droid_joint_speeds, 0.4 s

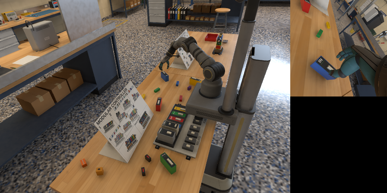R joints 31 60 -24 61 60 76 -117, 501 -275 109, 0 0 -100, 65 76 0, 45, tips 13 11 104, 18 68 105, 3 69 105. Torso joints 583. Base. Camera -46 1075 889, 40 -70 -60, -89 -45 -7

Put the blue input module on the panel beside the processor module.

[0.01, 0.02, 0.01, 0.00, 0.00, -0.02, -0.01, 0.44, 0.000, -0.005, 0.000, 0.000, 0.000, 0.000, 0.000, 0.000, 0.000, 0.000, 0.000, 0.000, 0.000]
